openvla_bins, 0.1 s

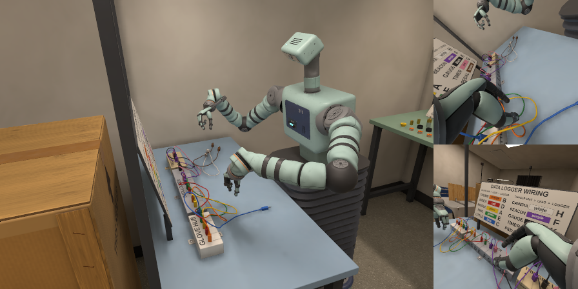R -47 -83 1384, 23 94 -25, -83 6 -55, 14, tips 12 21 105, 13 58 106, 5 37 62. L 61 175 1080, 10 89 45, 55 33 -77, 14, tips 13 -21 105, 13 -58 105, 5 -36 62. Base. Camera 1535, -5 -91 -40

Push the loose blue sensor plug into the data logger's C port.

128 128 128 128 128 128 43 128 128 128 128 128 128 128 128 128 139 133 133 139 145 113 45 128 128 128 128 128 128 128 128 128 128 128 128
